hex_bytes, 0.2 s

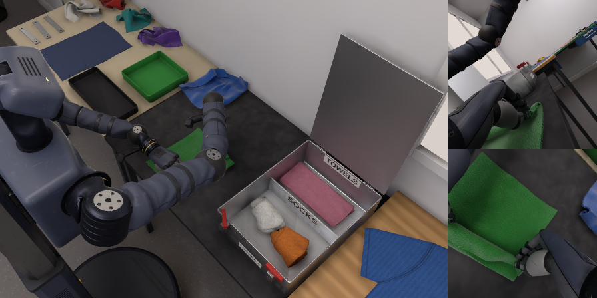R -34 1224 928, 38 77 -51, -46 64 62, 0, tips 16 37 126, 20 53 126, 4 51 126, -12 47 122, -28 49 109. L -181 1223 798, 47 76 -44, -55 65 53, 0, tips 13 -38 124, 21 -51 126, 5 -50 126, -12 -47 122, -27 -49 109. Base. Camera 2062, -1 79 61, 100 1 0

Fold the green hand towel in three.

80784080D800800800FFF80080080080080080080080080080080080080080080080083E81D800800800FFF800800800800800800800800800800800800800800800800800800
